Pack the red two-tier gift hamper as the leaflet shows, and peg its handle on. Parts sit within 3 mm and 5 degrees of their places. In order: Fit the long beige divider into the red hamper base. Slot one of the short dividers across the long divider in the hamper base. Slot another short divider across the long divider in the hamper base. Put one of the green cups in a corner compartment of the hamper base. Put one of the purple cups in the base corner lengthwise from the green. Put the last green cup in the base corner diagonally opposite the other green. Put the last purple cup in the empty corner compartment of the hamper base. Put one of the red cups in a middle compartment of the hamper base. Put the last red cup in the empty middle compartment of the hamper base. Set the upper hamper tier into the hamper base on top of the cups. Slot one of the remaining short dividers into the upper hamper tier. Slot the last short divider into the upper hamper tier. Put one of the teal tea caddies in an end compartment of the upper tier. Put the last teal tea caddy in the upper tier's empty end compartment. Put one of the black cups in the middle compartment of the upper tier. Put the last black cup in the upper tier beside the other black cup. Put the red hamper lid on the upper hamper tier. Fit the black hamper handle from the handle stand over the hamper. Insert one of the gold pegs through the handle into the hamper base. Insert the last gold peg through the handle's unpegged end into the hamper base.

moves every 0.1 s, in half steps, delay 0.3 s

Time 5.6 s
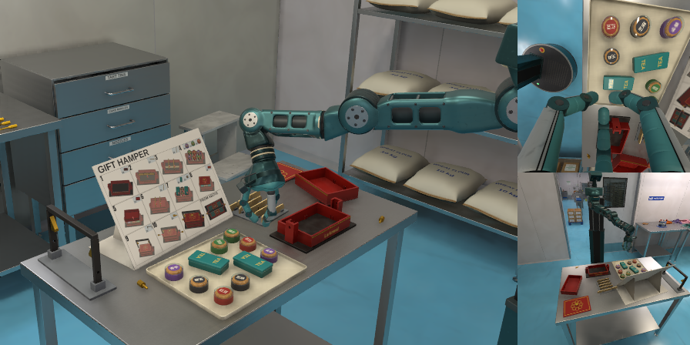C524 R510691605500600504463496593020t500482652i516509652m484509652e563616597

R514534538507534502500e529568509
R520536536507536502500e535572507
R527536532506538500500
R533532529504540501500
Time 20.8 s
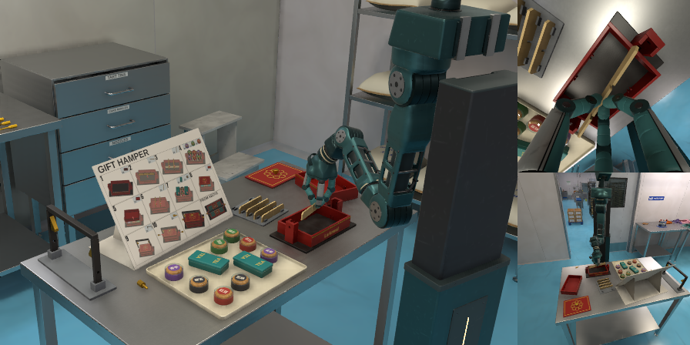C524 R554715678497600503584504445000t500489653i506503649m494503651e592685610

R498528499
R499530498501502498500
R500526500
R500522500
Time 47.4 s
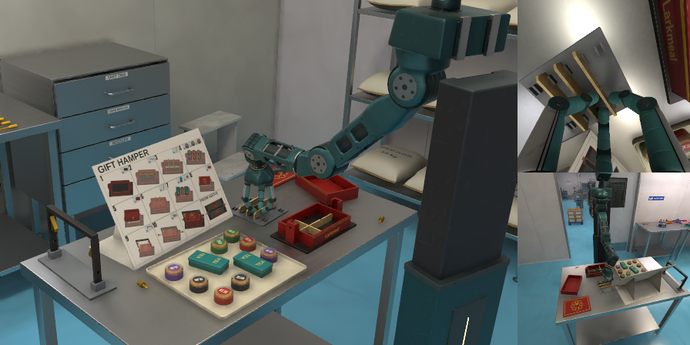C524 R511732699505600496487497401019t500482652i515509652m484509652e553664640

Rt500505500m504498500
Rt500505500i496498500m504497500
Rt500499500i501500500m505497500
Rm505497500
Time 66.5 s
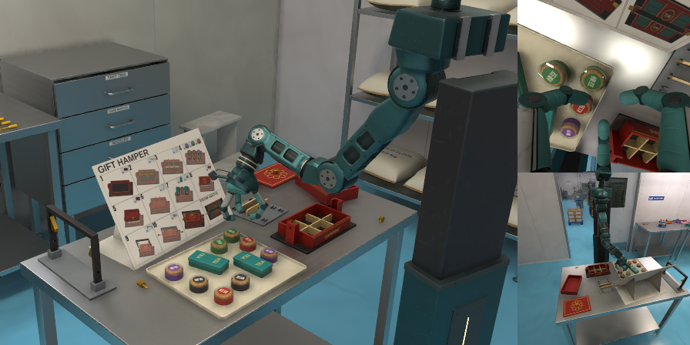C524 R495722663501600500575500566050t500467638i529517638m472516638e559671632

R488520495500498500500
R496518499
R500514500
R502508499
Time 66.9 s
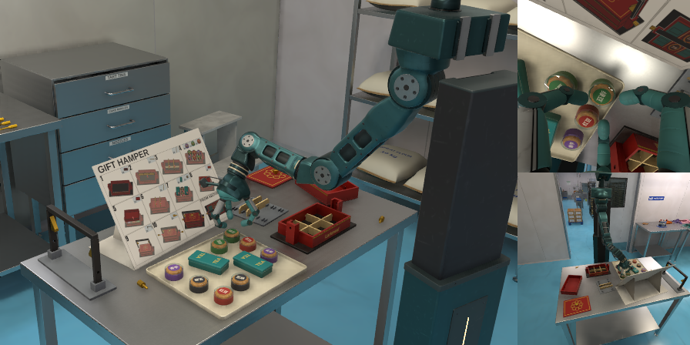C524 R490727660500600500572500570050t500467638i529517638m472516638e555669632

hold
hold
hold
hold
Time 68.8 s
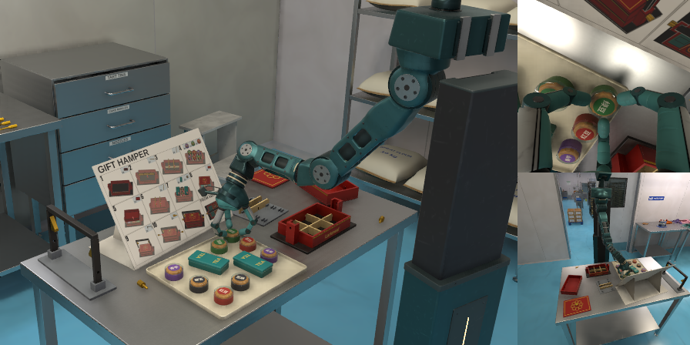C524 R490733660500600500572500570043t500471638i526515639m474515639e554668632

Rt500504498
Ri496497498m506496498
hold
R500500500
R500486500
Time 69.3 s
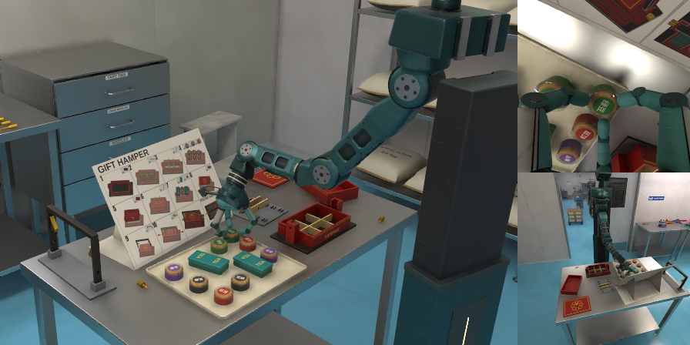C524 R490733660500600500572500570043t500469636i526515636m475514636e554668632

R502472501501502502500
R516460512499512502500
R533456522497524503500
R556450532493536506500
R577450539494546508500
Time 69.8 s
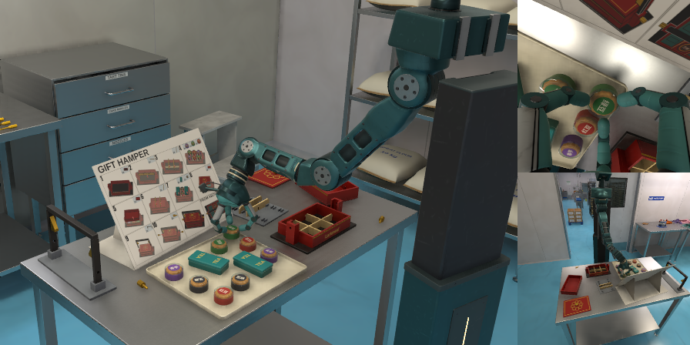C524 R490729660500600500573500569043t500469636i526515636m475514637e555669632

R590458536498550509500
R599466529501550510500i497497498m505496497
R602472518501542510500i497497498m505496497
R599476506500534506500i497496498m505496497
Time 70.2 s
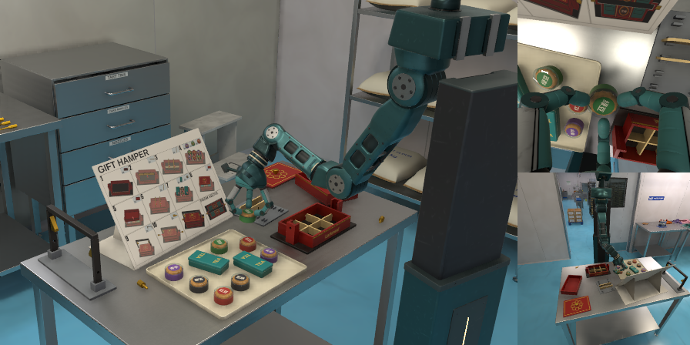C524 R504718668494600497590507544043t500469636i526515636m475514637e565675631

R588482503499526502500i497496498m505495497
R575488502497520503500i497496498m505495497
R556498501497516503500i497496498m505495497
R539508500498510501500i497496498m505495497
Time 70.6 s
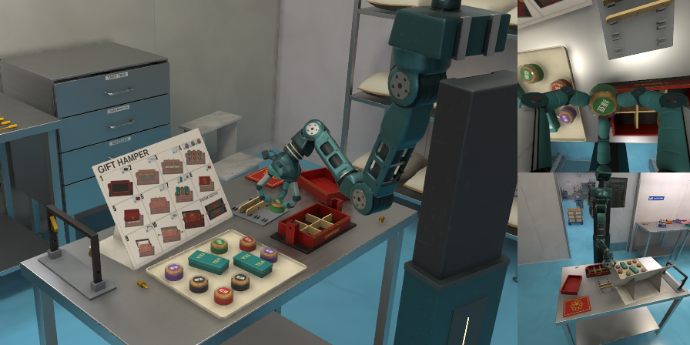C524 R526712671486599500598513515043t500469636i526515636m475514637e581682622

R518514499498504501500i497496499m505495497
R504516501i497496499m505495497
R500510500499500498500i497496498m505495497
Ri497496498m504496498
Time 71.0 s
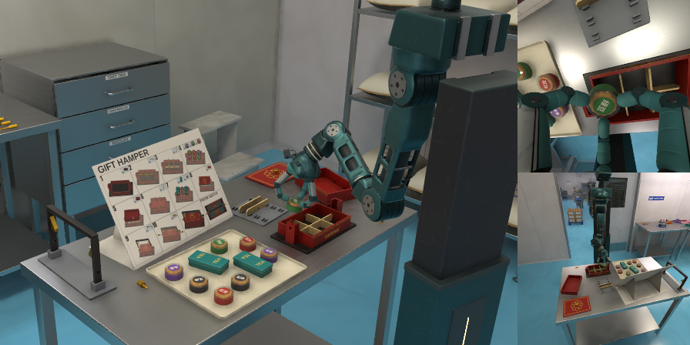C524 R537712671484599500599516505043t500469636i526515636m475514637e588684617

Ri497496498m504496498
Rt500505498i497496498m504496498
Ri497495497m504496497
Ri497495497m504496497
Rt500504498i497495498m504496497
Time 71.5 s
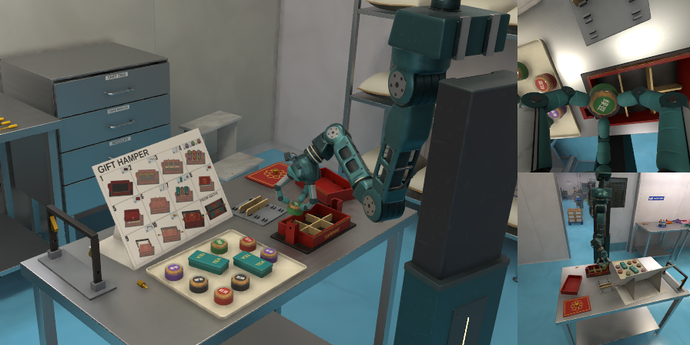C524 R537714671485599499599515505043t500469636i526515637m475514637e588684616

Ri497495498m504496497
R500502500i497495498m504496497
R500516500i497495498m504496498
R500534500i497495498m504496498
R500548500i497495498m504496498
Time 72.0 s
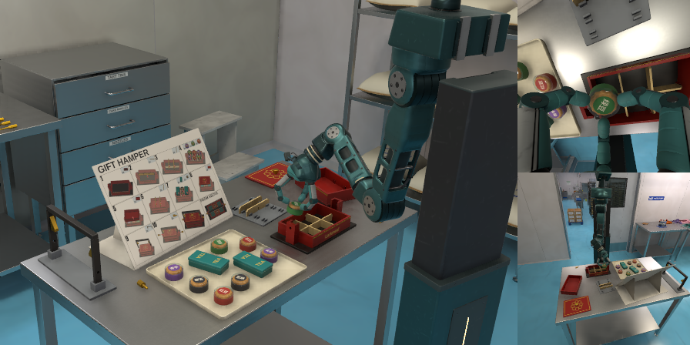C524 R537714671485599499599515505043t500469636i526515637m475514637e588684616

R500554500t500505497i497495498m504496497
R502548499i497495498m504496497
R502536499t500504498i497495498m504496498
R500526500i497495498m504496498
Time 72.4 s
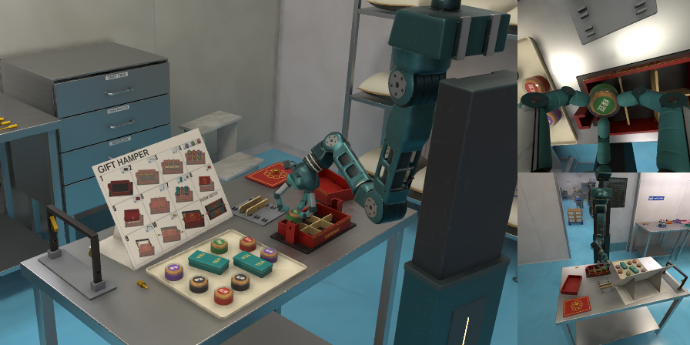C524 R537723671485599499599515505043t500469636i526515637m475514637e589684614

R500516500i497495498m504496498
R499508498i497495498m504496498
Ri497496498m503497498
R500500500t500501499i499499499m501499499
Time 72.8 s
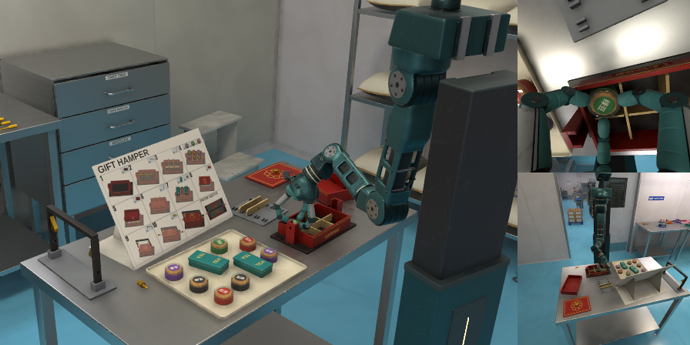C524 R537730671485599499599515505043t500470636i526515637m475514637e590684613

Rt500499500i501500500m499500500
Rt500498500i501501500m499501500
Rt500497500i502501501m498501500
Rt500498501m496502501
hold
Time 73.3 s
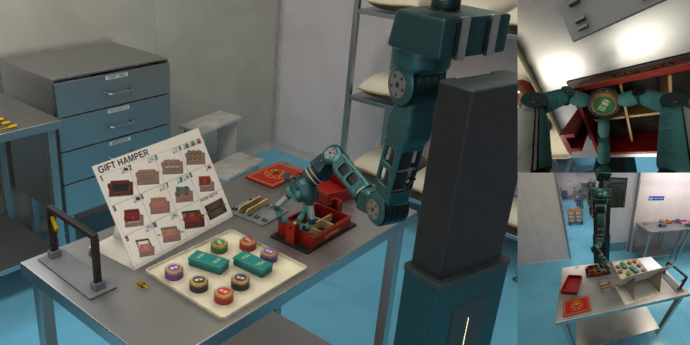C524 R537731671485599499599515505043t500469636i527515637m475514637e590684612

hold
hold
R500480500
R499458496t500500501
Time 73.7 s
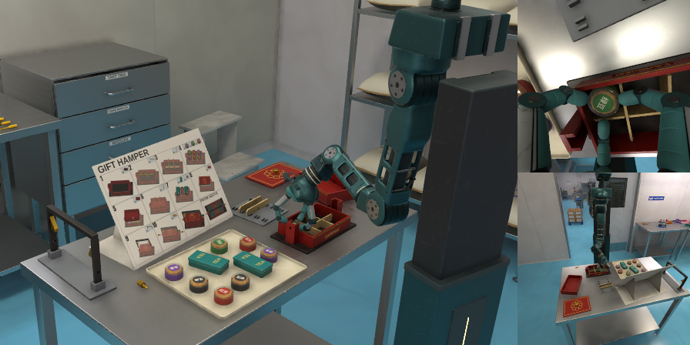C524 R537731671485599499599515505049t500467637i528516638m472516637e590684612

R493438481499496498500
R485428459501492496500
R470446427502490491500
R456476404501488489500
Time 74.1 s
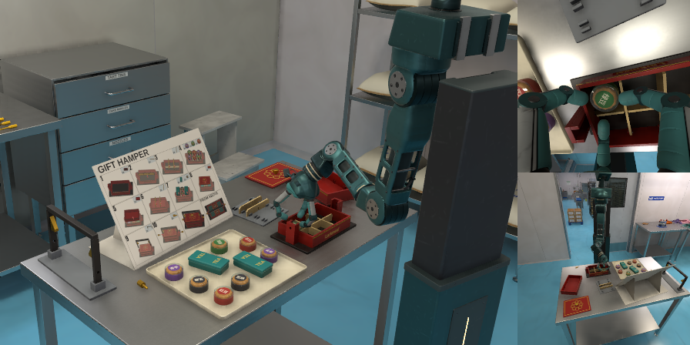C524 R537728671485599499599515505049t500467637i528516638m471516637e590684613

R448508400501486487500
R446528407503484487500
R449538418502486491500
R455538433498490494500
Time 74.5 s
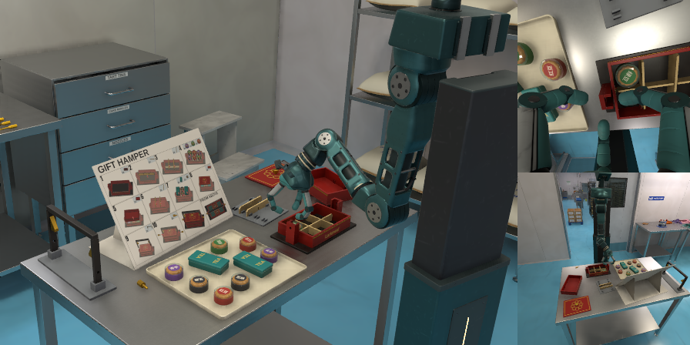C524 R531715656491600500599509512049t500467638i528516638m471516637e589685609

R466536451499492496500
R477534467499494498500
R489528482
R497520495
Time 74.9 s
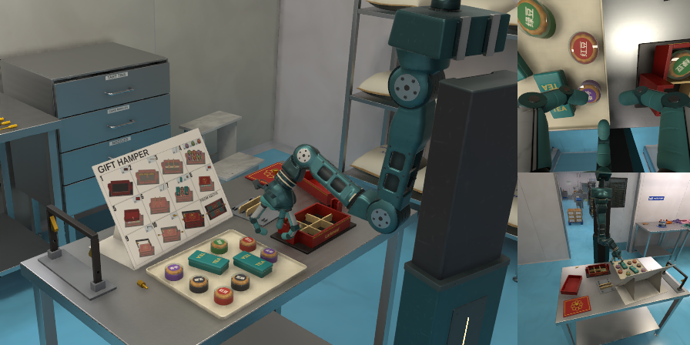C524 R520722638499600500598501522049t500467638i528516638m471516637e589685605

R500512500
hold
hold
hold
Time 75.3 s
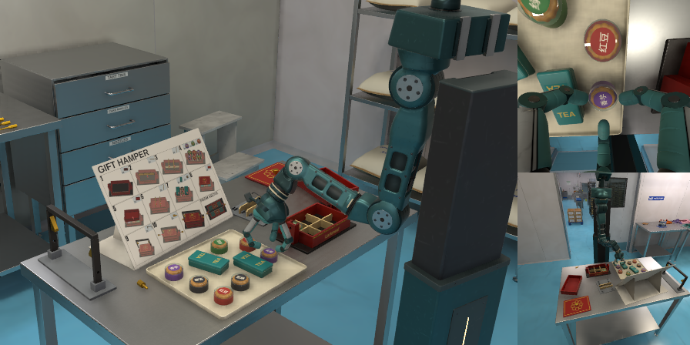C524 R517729633500600500597500525049t500467638i528516638m471516637e589685605

hold
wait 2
R500510500
R499520498
R499518498
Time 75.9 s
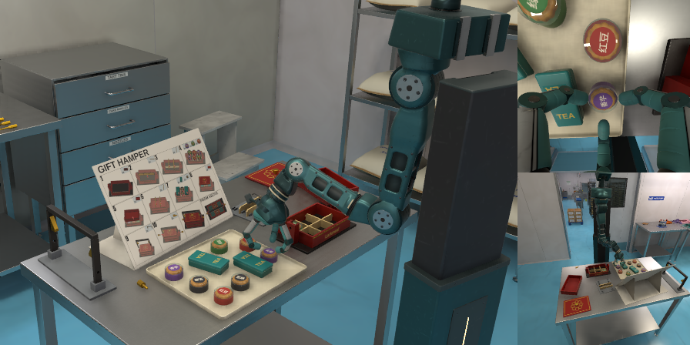C524 R517729633500600500597500525049t500467638i528516638m471516637e590685604

R499512498
hold
R500502500
Rt500503499i498499499m502499499
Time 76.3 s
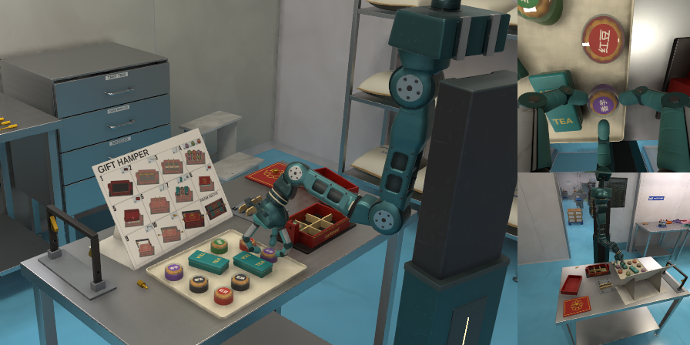C524 R517732633500600500597500525049t500467638i528516638m471516637e590685604

Rt500508499i493496499m507496499
Rt500512499i490494499m510494499
Rt500500499i499500500m507496500
Ri497498497m503498497
Rt500499497i494497495m505497495
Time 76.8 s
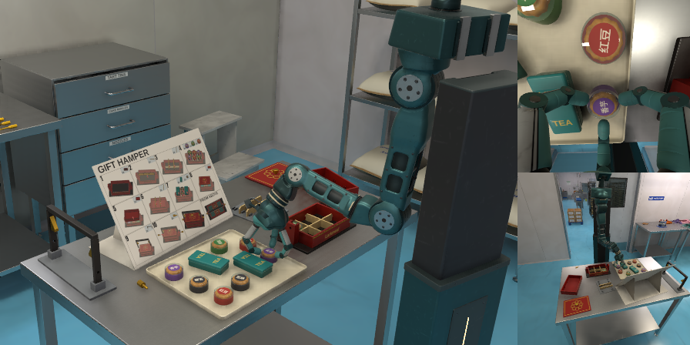C524 R517733633500600500597500525045t500469637i527515637m473516637e590685604

Rt500501499
hold
hold
hold
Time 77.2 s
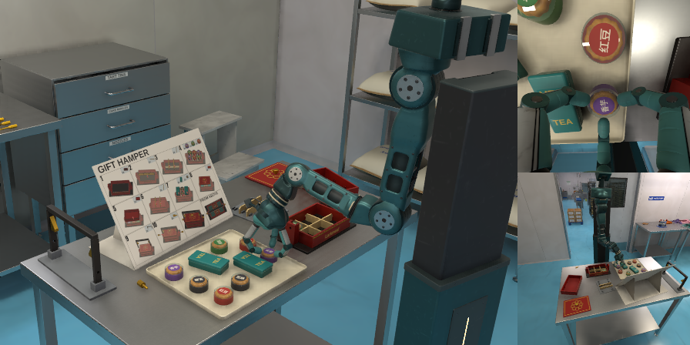C524 R517733633500600500597500525043t500469637i526515637m475514637e590685604

R500488500t500503499
R501472504
R501458518502500499500m504497498
R506450538504498499500
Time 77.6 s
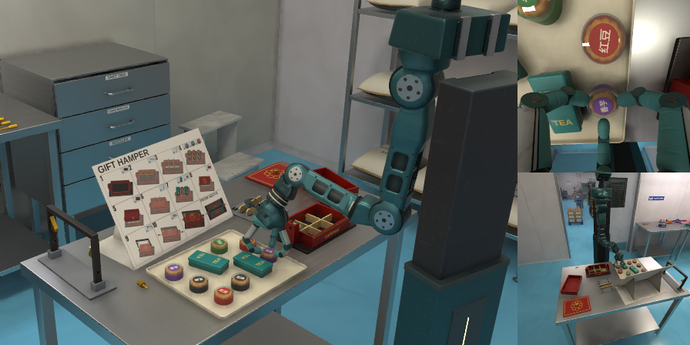C524 R517733633500600500597500525043t500469637i526515636m475515636e590685604

R512440559506498498500i495496498
R518434574506498498500i495496498
R527436584506498498500
R539444589506498498500
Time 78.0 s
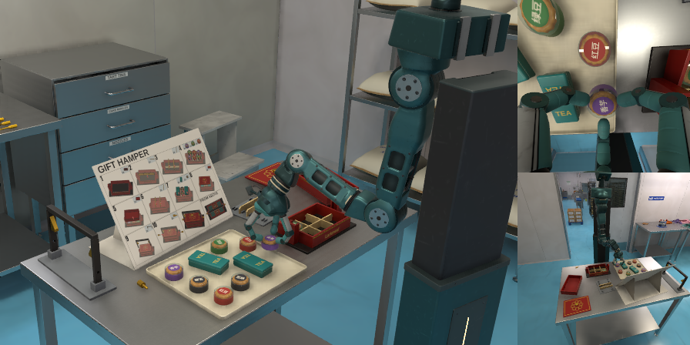C524 R518723639500600502597499525043t500469637i526515636m475515636e588685606

R551460588506496498500
R563476587506496498500i495496497m504497498
R573490586513492501500i495496497m504497498
R576500583517488502500i496496497m504497498
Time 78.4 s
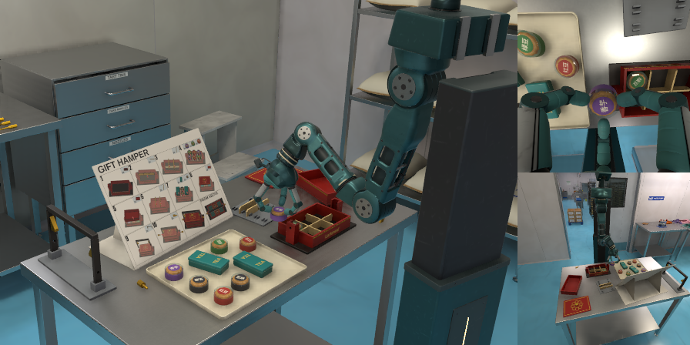C524 R525710657500600507596498527043t500469637i526515637m475515636e582683614

R575506577515490500500i496496497m503497498
R574506575512494499500i496496497m503497498
R568506567510498497500i496495498m503497499
R557508557508498498500i496495498m503497499
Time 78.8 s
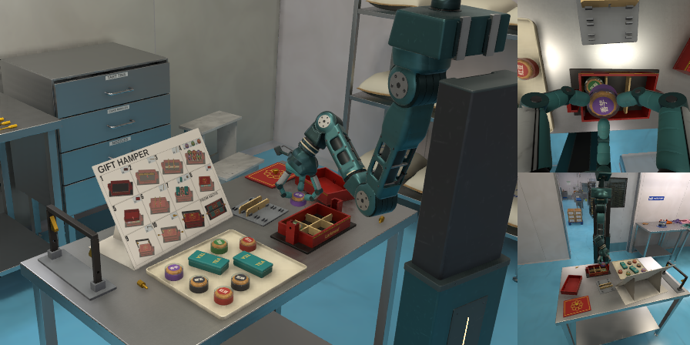C524 R541708676498599515594496533043t500469637i526515637m475515636e584682621

R543512542i496495498m503497499
R528516528i496495497m503497498
R514518513502500499500i496495497m503497498
R503516503i496495497m503497498
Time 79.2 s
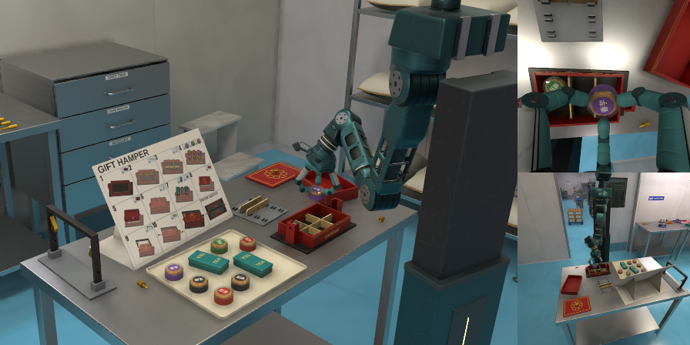C524 R555710690498598521593494535043t500469637i526515637m475515636e588681626

R499510498501500498500i496495497m503497498
Ri496495497m503497498
Ri496495497m503497498
Ri496495497m503497498
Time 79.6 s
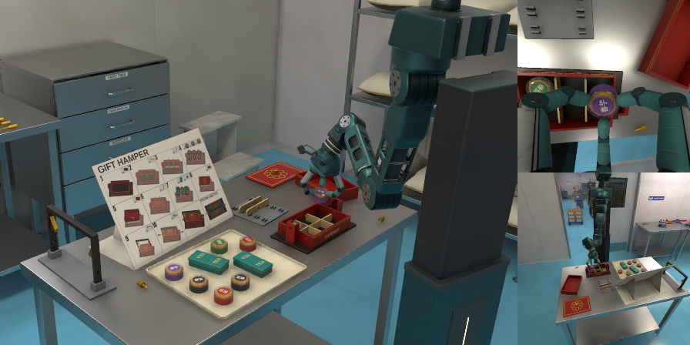C524 R558714693499597522593493535043t500469637i526515637m475515636e589681627

Ri496495497m503497498
Ri496495497m503497498
Rt500504498i496495497m503496498
Ri496495497m503496498
R500502500i496495497m502496498
R501516502i496495497m502496498
R501532502i496495497m502496498
R500548500i496495497m502496498
R500554500i496495498m502496499
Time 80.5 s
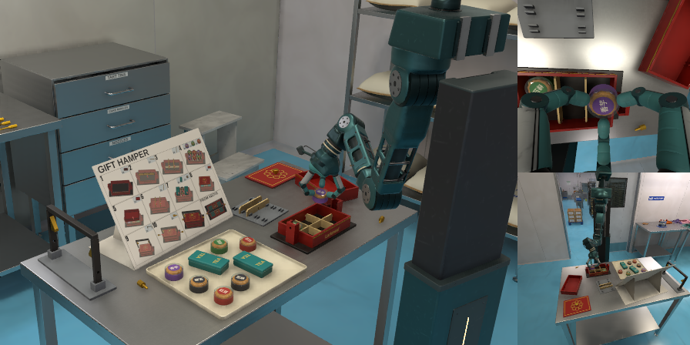C524 R558714693499597523593492535043t500469637i526515636m475515636e589681627

R499548498i496495498m502496499
R500538500i496495498m502496499
R500526500i496495497m502496498
R500516500i496495497m502496498
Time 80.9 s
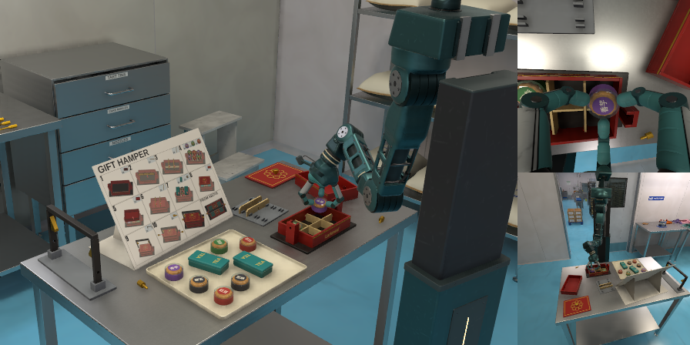C524 R558724693500597522593492535043t500469637i526515636m475515636e589682624

Ri496495497m502496498
R500502500t500503499i497496498m501497499
Rt500501500i499499500m501499500
Rt500499500i501500500m499500500
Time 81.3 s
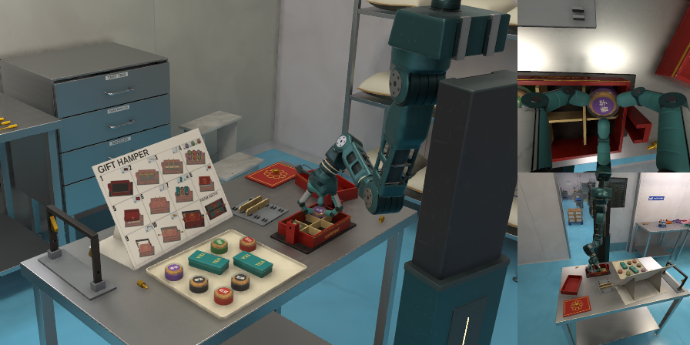C524 R558730693499597523593492535043t500469637i526515637m475515636e590682623

Rt500498500i501501500m499501500
Rt500497500i502501500m498501500
Ri503502500m497502500
Rt500499500
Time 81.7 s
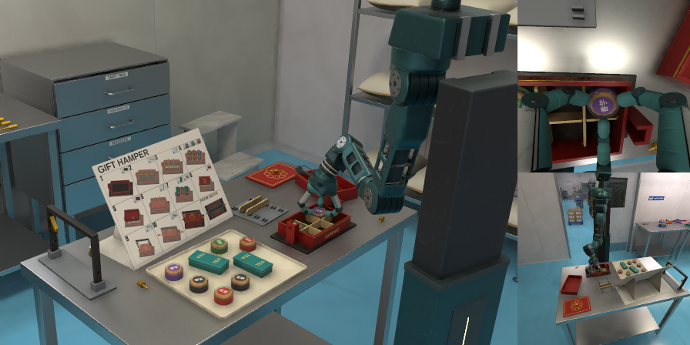C524 R558730693499597523593492535043t500469637i526515637m475515637e590682623

Rt500501500i501501500
Rt500501500
hold
hold
R499480498
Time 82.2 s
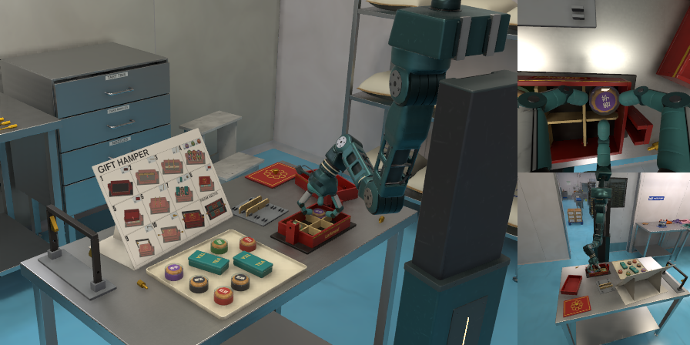C524 R558730693499597523593492535049t500467637i529516637m472516637e590682623

R495462495t500500501i500500501m500500501
R465460478498498501500
R434468456496498501500
R412476443496498501500
R402480437496496501500
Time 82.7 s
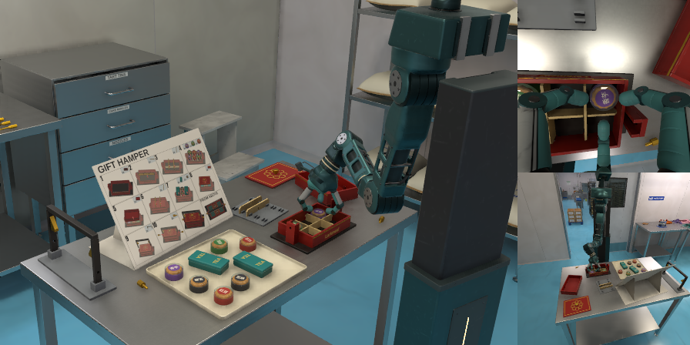C524 R557727693499597523593492535049t500467637i529516637m471516637e589682623

R401480433494496502500
R400482436492496502500
R400488438487494499500
R400494436483490498500
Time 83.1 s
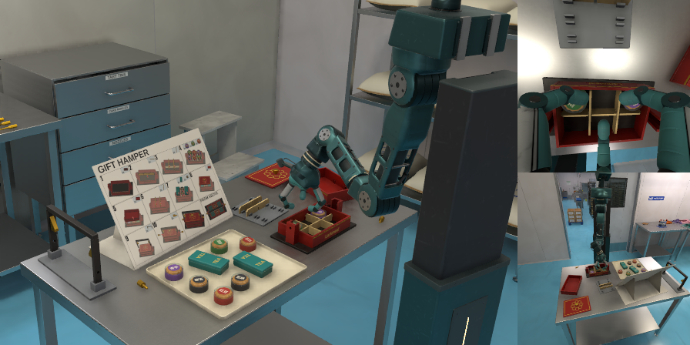C524 R539720681499598520592493537049t500467638i529517638m471517638e585683620

R400504436485490498500
R400514436487492499500
R402520437490494501500
R405522441492496500500
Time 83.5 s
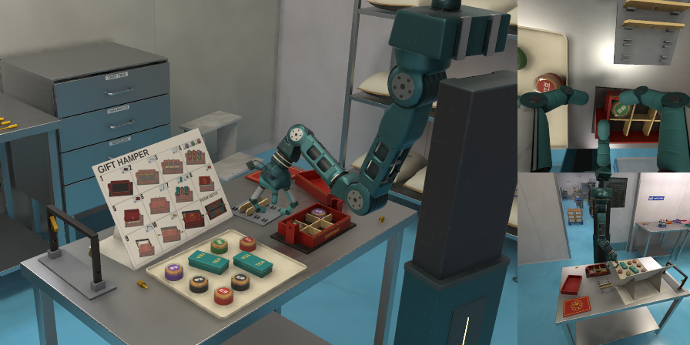C524 R517717667499599511591496542049t500467638i529517638m471517638e576681622

R413522447494496500500
R424522456494496502500
R443524466
R460524476497498503500
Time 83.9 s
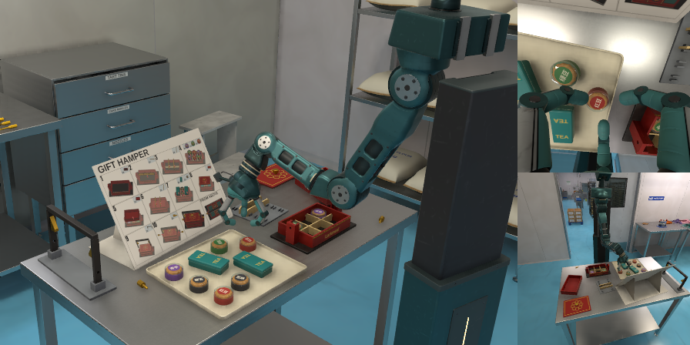C524 R495721652501600503588498547049t500467638i529517638m471517638e564677622

R480520489
R495518497
R501512502
R501504502500500500500
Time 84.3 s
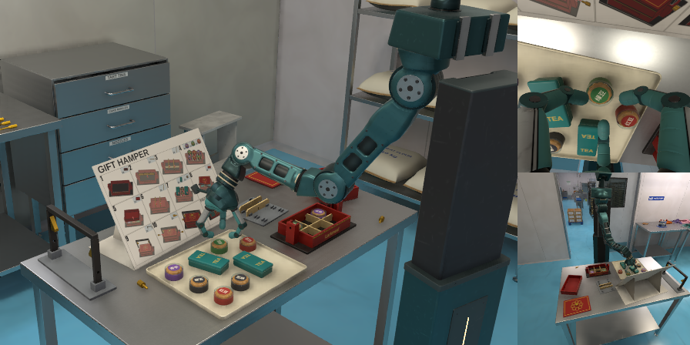C524 R482727644500600500587500549049t500467638i529517638m471517638e555673622

hold
hold
hold
hold
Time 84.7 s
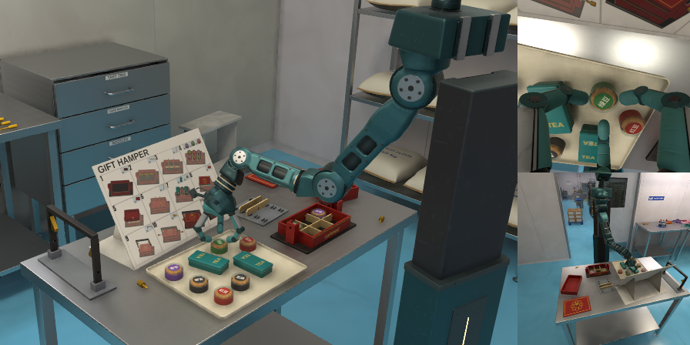C524 R481729644500600500587500549049t500467638i529517638m471517638e555673622

hold
R502510499
R501520498
R499520498
R499512498
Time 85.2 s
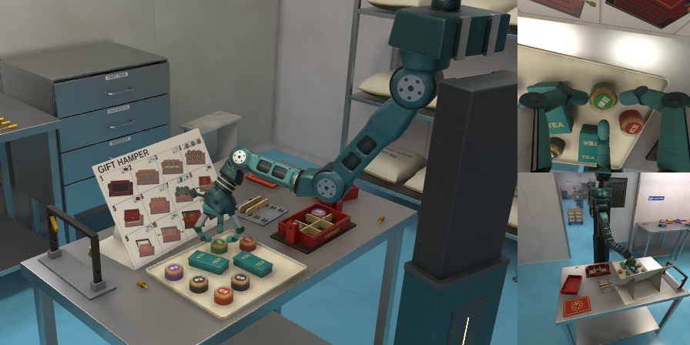C524 R481729644500600500587500549049t500467638i529517638m471517638e555673622

R500506500
R500502500
hold
Rt500503498i498499499m502499499
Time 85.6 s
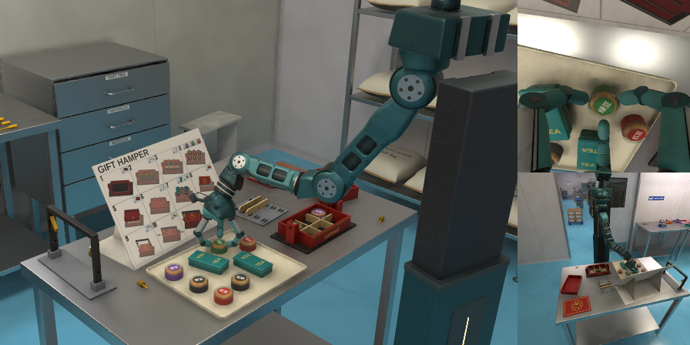C524 R481733643500600500587500549049t500467638i529517638m471517638e555673622

Rt500508498i493496499m507496499
Rt500511499i490494499m510494499
Rt500501500i499499499m504497499
Rt500499498i499499497m504498497
Rt500500496i496498495m506496495
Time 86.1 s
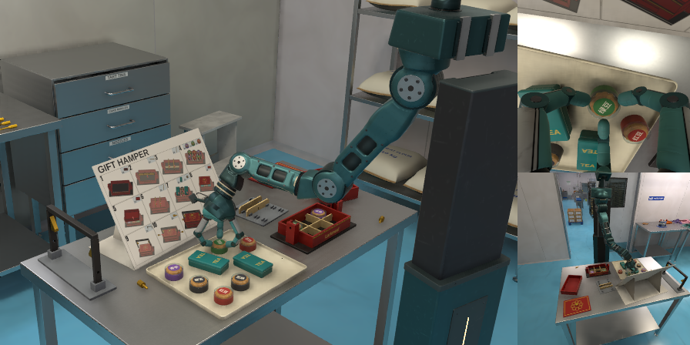C524 R481733643500600500587500549044t500471637i527515637m474515637e555673622

hold
Rm504498498
Ri496497498
hold
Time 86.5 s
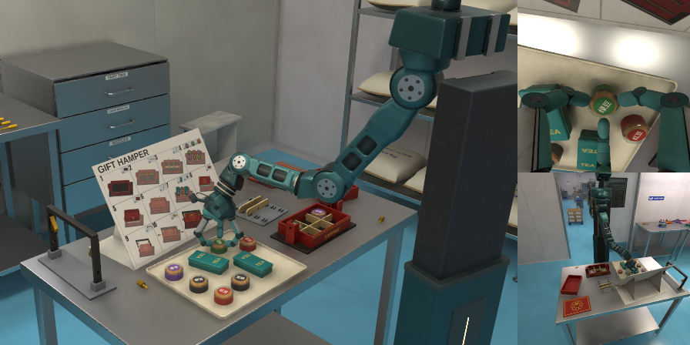C524 R481733643500600500587500549043t500470636i527515636m475514636e555673622

hold
R500486500
R502470501
R515454508499508498500
R533446516501518496500i496497499
R559442526501530496500i496497499
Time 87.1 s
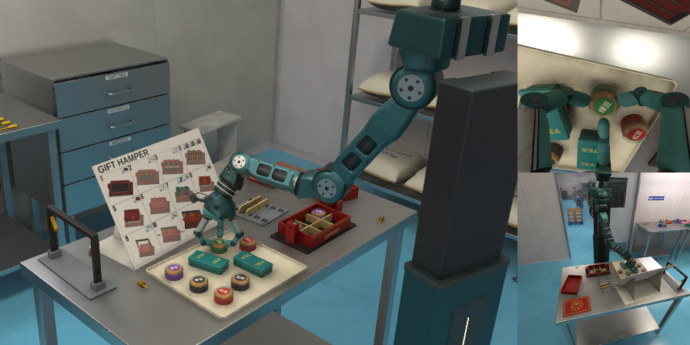C524 R481732643500600500587500549043t500470635i527515636m475514636e555673622

R582442536500542494500
R597450544502550491500
R604460547502554491500i497497498m504497498
R606474548504558491500t500502500i497496498
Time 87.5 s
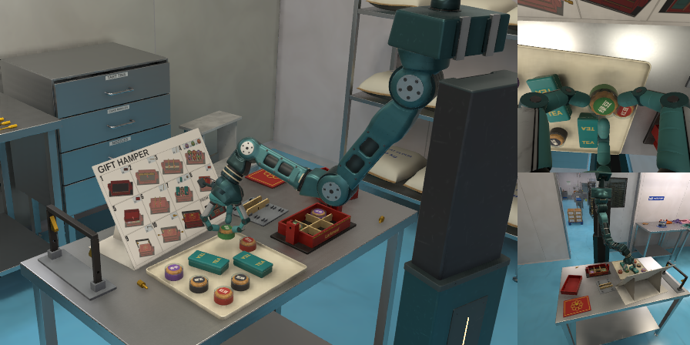C524 R486722646502600500591498541043t500470635i526515636m475514636e560675621

R606482548506560492500i497496498
R608486547511560495500i497496498
R611488549515560496500t500503499i497496498
R611492551515556496500i497496498m504497498
